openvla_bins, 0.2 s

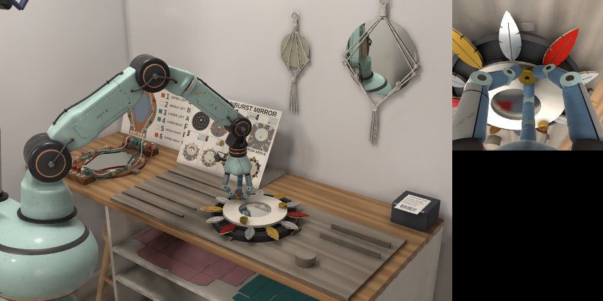R 42 151 1953, 2 93 38, 93 -15 32, 20, tips 0 -18 146, 15 8 146, -14 11 146. Base. Camera 950, -2 -92 -38

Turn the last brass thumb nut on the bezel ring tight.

128 128 128 129 154 139 8 128 128 128 128 128 128 128 127 128 128 128 128
